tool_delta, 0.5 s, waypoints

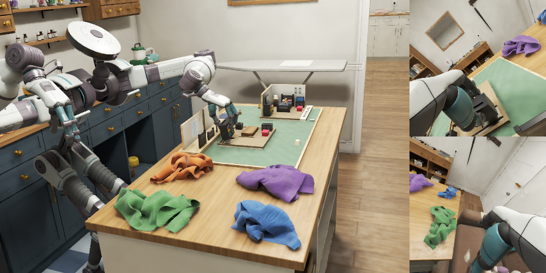R -454 370 1138, 1 100 0, 68 -1 -73, 119, tips 21 -14 152, 30 130 154, 6 130 155. L 54 567 1706, 21 98 1, -91 20 37, 29, tips 21 -31 153, 33 -81 155, 8 -81 154. Base. Camera 670, -2 34 94, 100 7 0

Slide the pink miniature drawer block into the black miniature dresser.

R500500500t500500500m500500500 L505503513506501499485t502476493i498513496m499510496 B500500500
